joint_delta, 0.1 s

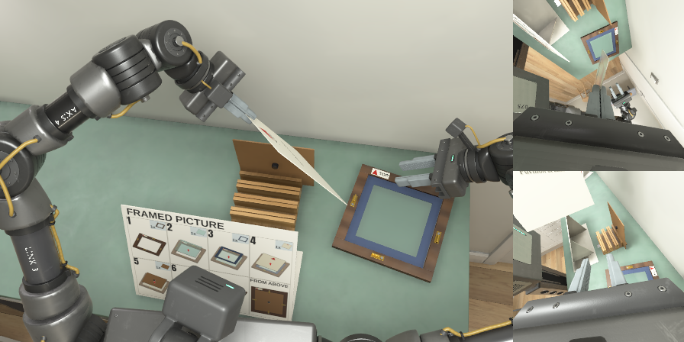R joints 128 75 -99 106 -63 53 79, 450 -342 386, 13 80 -58, 96 -26 -14, 30. L joints 143 11 -107 77 -41 63 54, 482 -37 534, -6 -57 -82, 64 -65 40, 0. Torso joints 747. Camera -20 -178 1295, 45 13 -88, 9 -99 -10

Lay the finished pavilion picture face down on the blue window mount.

R514459523485511521479500 L528502433521628512315501
